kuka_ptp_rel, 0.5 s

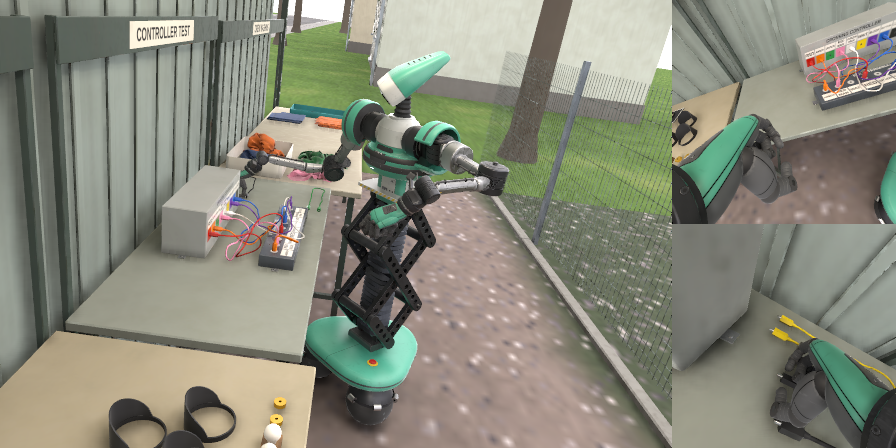R joints -6 28 32 93 29 -60 20, 412 -562 819, 14 15 -98, 74 -68 0, 15, tips 17 26 106, 17 69 108, 6 43 74, -10 40 66, -21 39 60. L joints 78 80 -74 82 120 -66 -29, 487 406 1041, -16 -25 -95, -86 51 1, 12, tips 17 -28 106, 17 -66 108, 7 -44 74, -9 -40 66, -21 -39 60. Torso joints 314. Base. Camera 1586 1429 1646, -63 -69 -36, -77 63 13

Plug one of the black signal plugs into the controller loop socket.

R: PTP_REL {A1 -1.13, A2 0.47, A3 1.49, A4 -0.50, A5 1.76, A6 0.48, A7 -1.55}
L: PTP_REL {A1 0.00, A2 -0.04, A3 0.00, A4 -0.07, A5 0.01, A6 -0.02, A7 -0.03}
